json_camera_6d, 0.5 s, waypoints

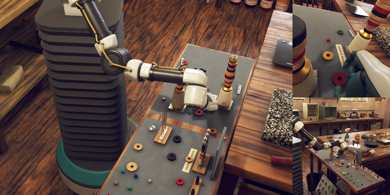R 210 49 1453, -19 51 84, 83 -37 42, 30, tips 16 16 107, 16 77 108, 6 43 74, -10 40 66, -22 39 59. Base. Camera 1895, 1 -74 -67
{"arm": {"position": [0.210, 0.049, 1.453], "rotation": [-0.519, -0.777, 0.355, 0.832, -0.366, 0.416], "gripper": 0.030, "thumb": [0.016, 0.016, 0.107], "index": [0.016, 0.077, 0.108], "middle": [0.006, 0.043, 0.074], "ring": [-0.010, 0.040, 0.066], "little": [-0.022, 0.039, 0.059]}, "base": [0.000, 0.000, 0.000]}

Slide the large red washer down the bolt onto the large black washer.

{"arm": {"position": [0.210, 0.067, 1.470], "rotation": [-0.519, -0.778, 0.354, 0.832, -0.366, 0.417], "gripper": 0.025, "thumb": [0.016, 0.021, 0.107], "index": [0.016, 0.072, 0.108], "middle": [0.006, 0.043, 0.073], "ring": [-0.010, 0.041, 0.066], "little": [-0.021, 0.039, 0.059]}, "base": [0.000, 0.000, 0.000]}
